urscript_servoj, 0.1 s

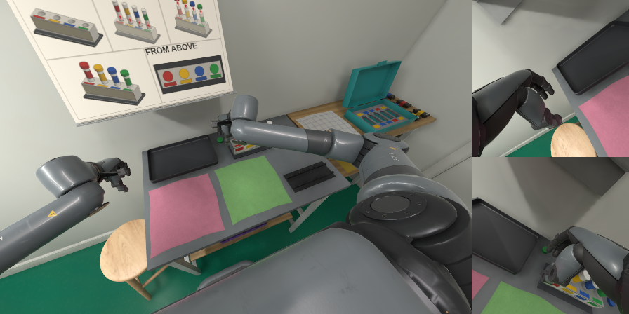R joints 36 61 -47 119 36 -69 68, 586 -165 943, 1 12 -99, 100 -4 1, 42, tips 16 18 124, 26 76 124, 6 76 124, -13 41 63. L joints 29 74 -49 129 33 -66 69, 533 219 920, 0 0 -100, -100 -1 0, 48, tips 17 -15 124, 26 -79 125, 6 -79 124, -13 -40 67. Torso joints 661. Base. Head -22 51. Camera 120 -28 1410, 58 -24 -78, -37 -93 0
servoj([0.6320, 1.0627, -0.8233, 2.0849, 0.6290, -1.2024, 1.1856]) # right
rq_move(144) # right
set_thumb([0.016, 0.018, 0.124]) # right
set_index([0.026, 0.076, 0.124]) # right
set_middle([0.006, 0.076, 0.124]) # right
set_ring([-0.013, 0.041, 0.063]) # right
servoj([0.5117, 1.2875, -0.8511, 2.2496, 0.5834, -1.1504, 1.1985]) # left
rq_move(128) # left
set_thumb([0.017, -0.015, 0.124]) # left
set_index([0.026, -0.079, 0.125]) # left
set_middle([0.006, -0.079, 0.124]) # left
set_ring([-0.013, -0.040, 0.067]) # left
set_torso([0.661])
set_base([0.000, 0.000, 0.0000])
set_head([-0.3839, 0.8919])

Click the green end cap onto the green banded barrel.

servoj([0.6708, 0.9403, -0.9348, 1.9472, 0.4955, -1.2487, 1.2325]) # right
rq_move(143) # right
set_thumb([0.017, 0.017, 0.124]) # right
set_ring([-0.013, 0.040, 0.066]) # right
servoj([0.5128, 1.2861, -0.8517, 2.2483, 0.5833, -1.1507, 1.1980]) # left
rq_move(126) # left
set_thumb([0.017, -0.014, 0.123]) # left
set_middle([0.006, -0.078, 0.124]) # left
